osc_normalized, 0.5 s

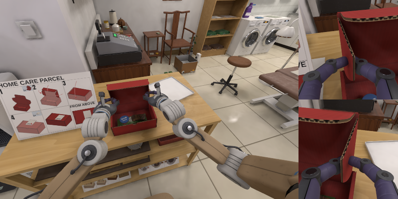R 576 -154 170, 93 14 -35, 15 -99 -1, 0, tips 0 -7 145, 0 7 144. L 578 49 169, 93 -16 -34, -17 -99 0, 0, tips 0 7 146, 0 -6 144. Base. Camera 101 -23 582, 70 -19 -68, -27 -96 0

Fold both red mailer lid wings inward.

[-0.040, 0.018, -0.028, 0.013, -0.069, 0.051, 1.00, 0.000, 0.006, -0.007, 0.000, 0.001, 0.007, -0.048, 0.015, -0.028, -0.013, -0.070, -0.041, 1.00, 0.000, 0.000, 0.000, 0.000, -0.006, 0.008, 0.000, 0.000, 0.000]
